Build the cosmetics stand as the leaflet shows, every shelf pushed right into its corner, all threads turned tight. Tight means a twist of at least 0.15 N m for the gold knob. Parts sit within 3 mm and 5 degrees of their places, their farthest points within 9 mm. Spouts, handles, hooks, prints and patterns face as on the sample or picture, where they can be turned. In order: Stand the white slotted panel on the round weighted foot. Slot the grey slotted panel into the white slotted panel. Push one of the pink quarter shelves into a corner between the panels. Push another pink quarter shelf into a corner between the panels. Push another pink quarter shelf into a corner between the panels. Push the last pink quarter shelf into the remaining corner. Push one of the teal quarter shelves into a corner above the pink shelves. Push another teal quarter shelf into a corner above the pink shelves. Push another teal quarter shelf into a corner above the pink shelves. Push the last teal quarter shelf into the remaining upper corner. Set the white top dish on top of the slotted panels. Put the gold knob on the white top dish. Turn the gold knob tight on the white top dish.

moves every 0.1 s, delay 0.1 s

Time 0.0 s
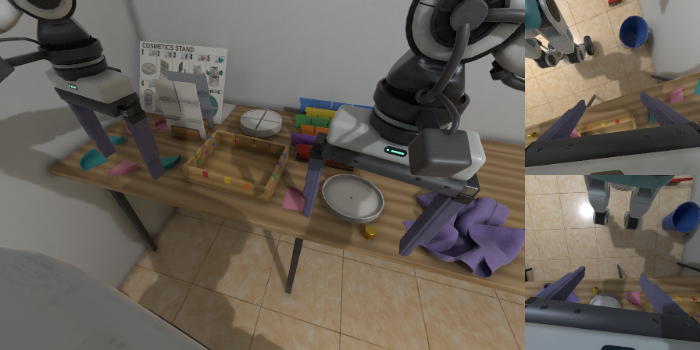C544 R537576298500600500411500546128e599520257 L439576335500600500411500546128e381524291

hold
R500497500 L500497500
R500490500e500491500 L500490500e500490500
R500482500e500482500 L500482500e500482500
R500477500e500478500 L500477500e500477500
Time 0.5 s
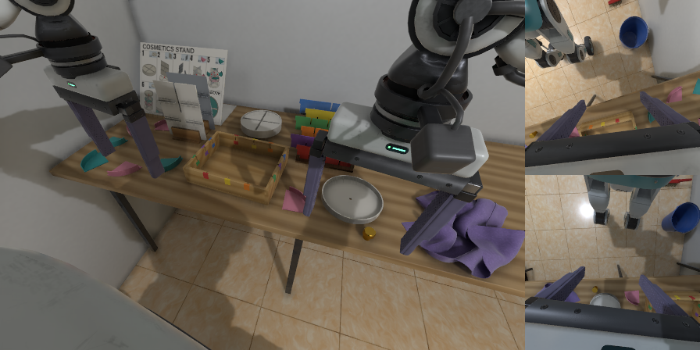C544 R537575298500600500411500546128e599521257 L439575335500600500411500546128e381524291

R500476500e500477500 L500476500e500476500
R500477500e500477500 L500477500e500477500
R500482500e500480500 L500482500e500481500
R500490500e501487500 L500490500e499489501
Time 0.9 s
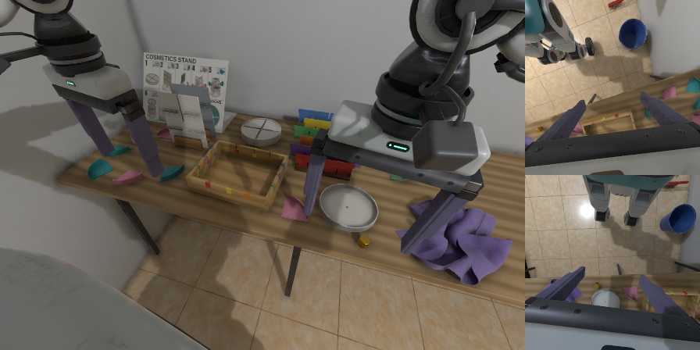C544 R537575298500600500411500546128e599520257 L439575335500600500411500546128e381524291

hold
hold
hold
hold
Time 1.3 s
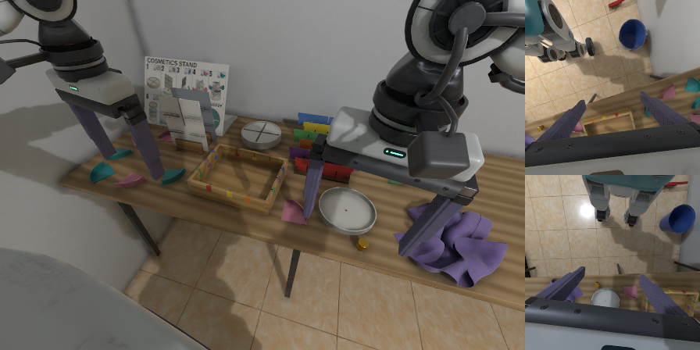C544 R537576298500600500411500546128e599520257 L439576335500600500411500546128e380524291

hold
R504499497500501500500
R508498493500503500500
R516497487500505500500
R524496480500507500500
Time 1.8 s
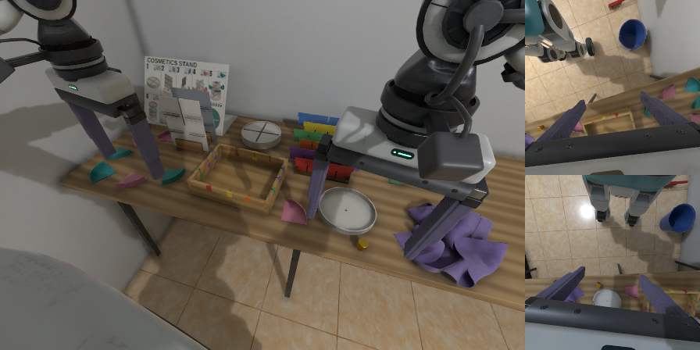C544 R538576296500600500412500548128e601520256 L439576335500600500411500546128e381524291

R531494474500509500500
R536493471500511500500
R538493469499512500500
R539494468499512500500e528500457
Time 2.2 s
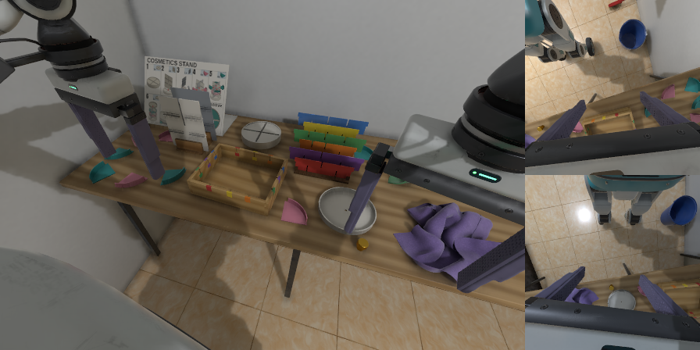C544 R551574286500600501420499560128e613520244 L439576335500600500411500546128e380524291

R538494468499512500500
R538493468499512499500
R539493468499511499500
R539493468499511500500
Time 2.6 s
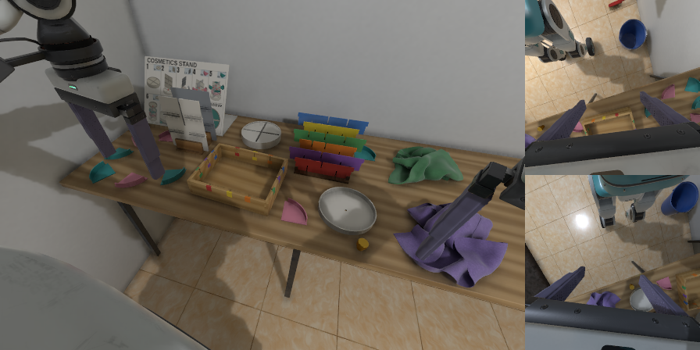C544 R568571271500600501432499574128e624521224 L439576335500600500411500546128e380524291

R539493469499512500500
R537494470499512499500e507506453
R533495473499510499500
R527495478500508500500
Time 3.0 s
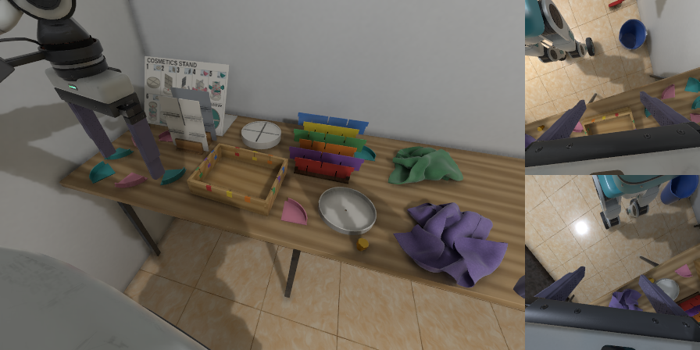C544 R585568257500600500447499585128e629525201 L439576335500600500411500546128e380524291

R519496485500505500500
R511498491499503499500
R505499496499502499500
hold
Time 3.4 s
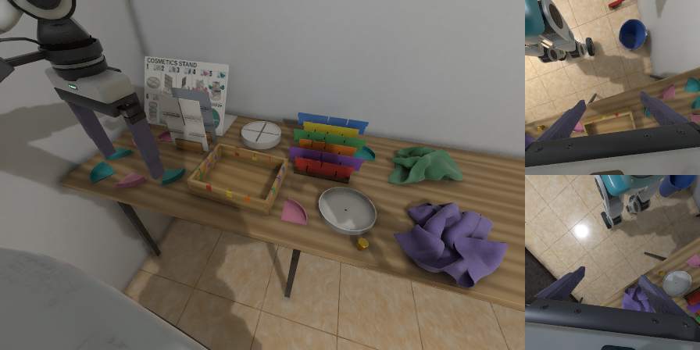C544 R594566250500600500454499589128e630528190 L439576336500600500411500546128e380524291

hold
hold
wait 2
L499501501500499499500
L499503503499498498500e498507500
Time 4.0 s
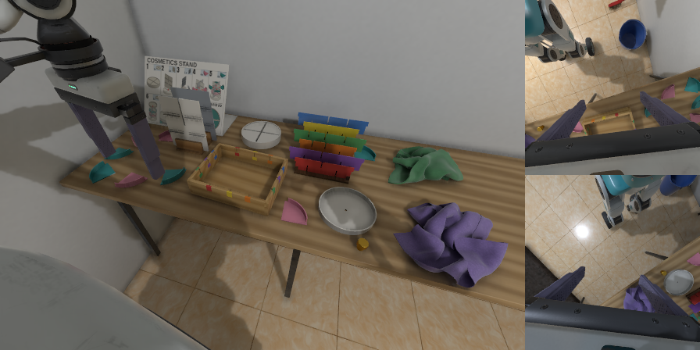C544 R595566250500600500455500589128e630528190 L439576335500600500411500546128e381524291

L499505504498497497500e498505499
L499505504498496496500e498507499
L500506505499496495500e497513499
L500507506498496495500e498514501
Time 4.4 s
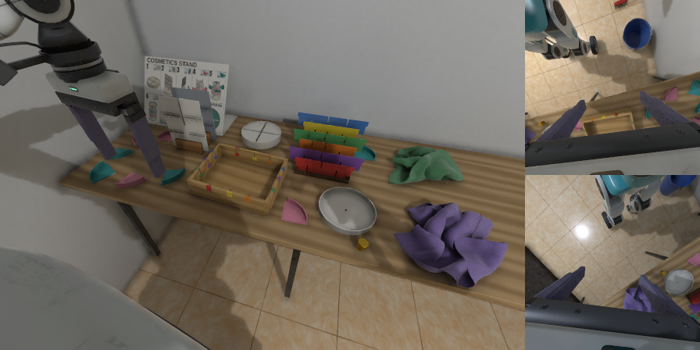C544 R595566250500600500455500589128e630528190 L439578337505600498409505542128e380527291

L501509507497495495500e499513502
L503511507497495495500e500516504
L506511508497496494500e500517505
L508512509497497494500e503517508
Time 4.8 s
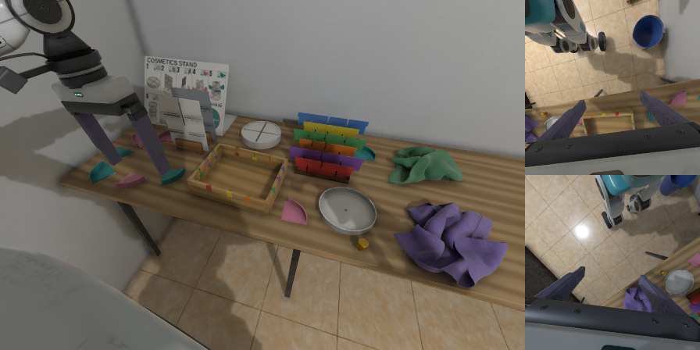C544 R595566250500600500455500589128e630528190 L439582340513599495408514535128e379533292

L510513510497497494500e505518510
Re499500500 L513513510496498495500e507517512
L516511511497499496500e508514515
L519510513497499496500e511512517
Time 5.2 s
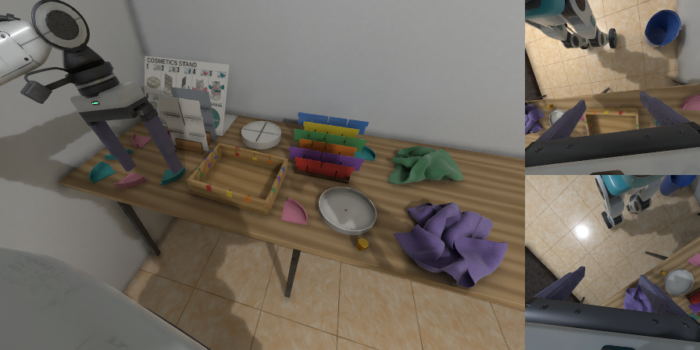C544 R595566250500600500455500589128e630528190 L444587344522597490408524530128e381541296

L519511512497500497500e513510518
L519509512498501499500e514506518
L520506513499501500500e516503519
L520504514500502501500e517500519
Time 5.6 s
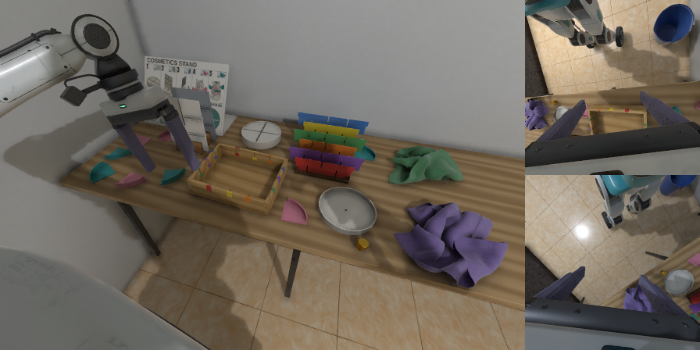C544 R595566250500600500455500589128e630528190 L452592349526595485409529529128e387546304

L518503514500502502500e517494519
L516500514501502503500e516489517
L514497515502501504500e517489516
Re500498499 L511495516503501505500e517487515
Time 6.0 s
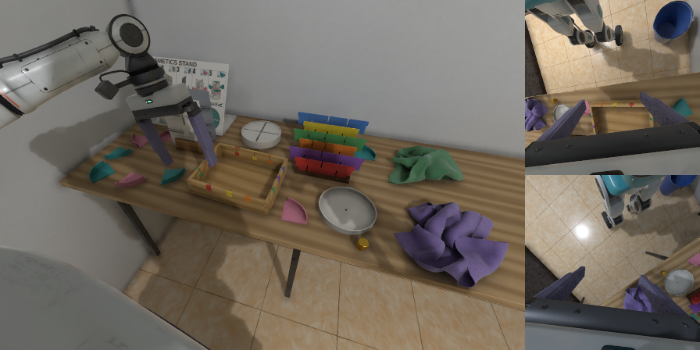C544 R595566250500600500455500589128e630528190 L460592356523596484409527532128e395543312

Re500500499 L508494516504501506500e516484513
L505492516504500506500e515482510
L503490516504500506500e513483508
L501489515505499506500e512483507
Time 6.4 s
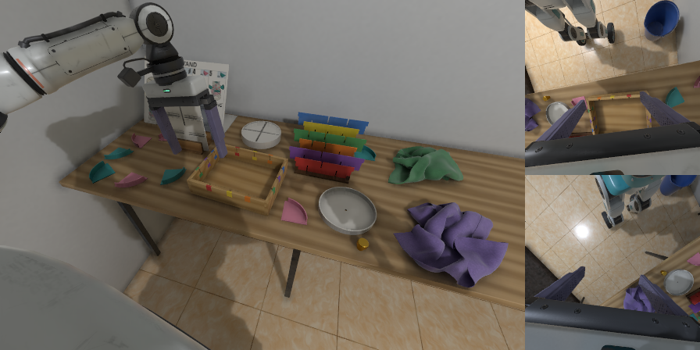C544 R595566250500600500455500589128e630528190 L464589363514598489407517534128e403536318

L499490514505499506500e510484505
L497490513504499505500e508486503
L497490512504499505500e508485502
L497491510503499504500e506488501
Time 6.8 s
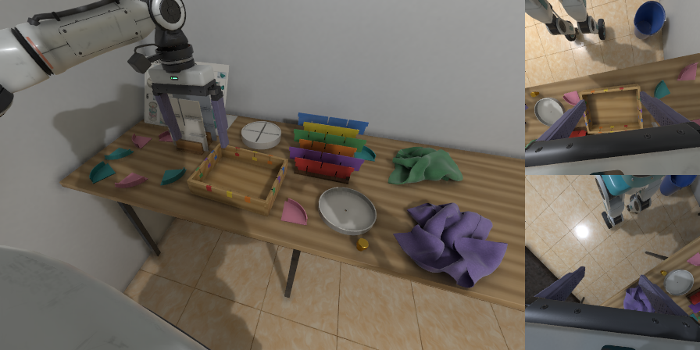C544 R594566250500600500455500589128e630528190 L464585369505600495406507533128e407530320

L497492507503499503500e504492501
L497494505502499502500e502494500
Le502495500
L500499501500500501500
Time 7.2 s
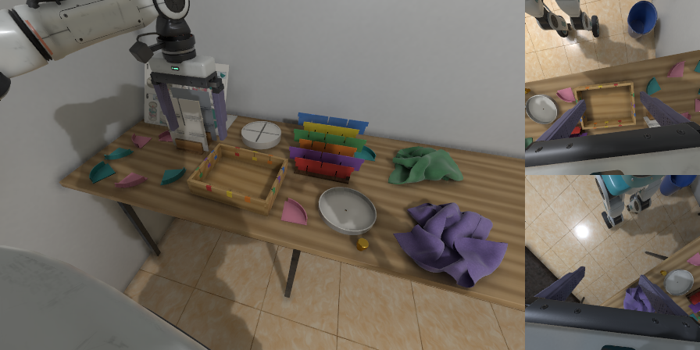C544 R595566250500600500455500589128e630528190 L463582373501600500405501532128e410526321

hold
hold
hold
B500500502
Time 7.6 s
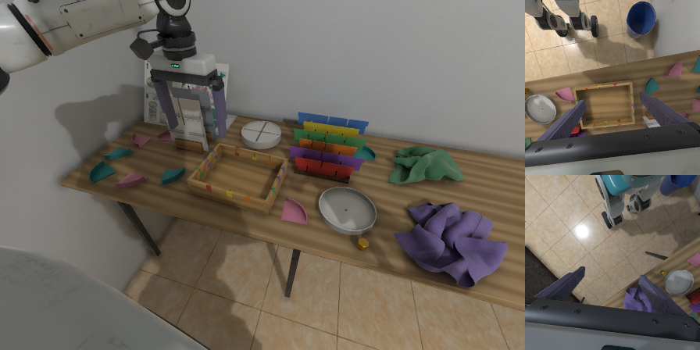C544 R595566250500600500455500589128e630528190 L463581373500600500405500532128e410525321

B500500508
B500500516
B500500525
R499500501 L499501500 B500500533
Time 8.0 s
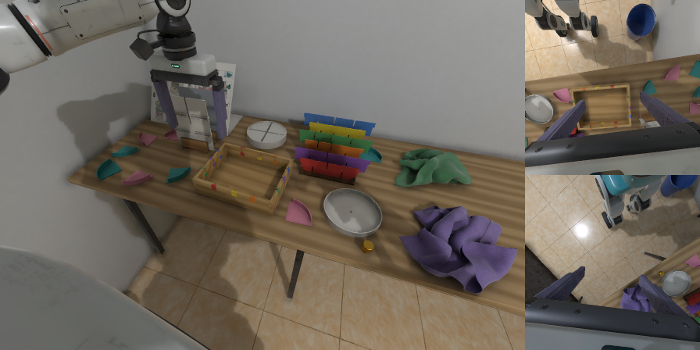C544 R594566250500600500455500589128e629528189 L463581373500600500405500532128e411525321

B500500541
L499500500 B500500548
B500500554
L499500500 B500500560
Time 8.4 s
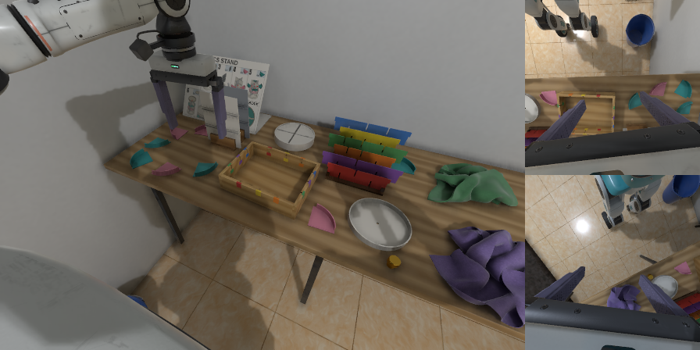C544 R594566250500600500455500589128e629528188 L462581373500600500405500532128e412525322

L499500500 B500500566
R500500501 B500500571
B500500574
L499500499 B500500577
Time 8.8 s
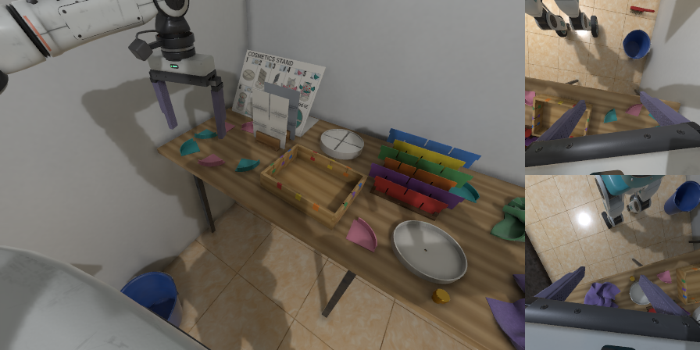C544 R594566250500600500455500589128e629528187 L462581373500600500405500532128e413525323

B500500579
B500500580
B500500580
B500500580
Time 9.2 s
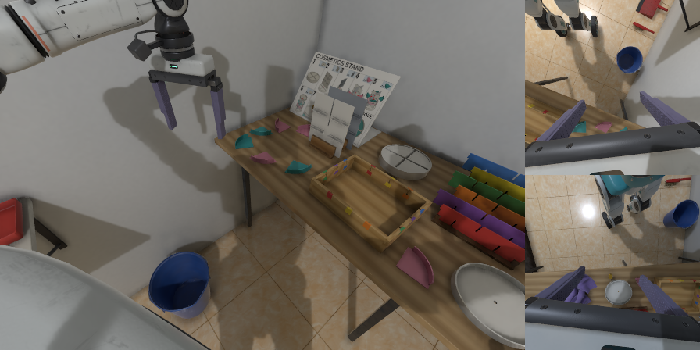C544 R594566250500600500455500589128e629528186 L462581373500600500405500532128e413525323

B500500578
B500500575
B500500572
B500500568
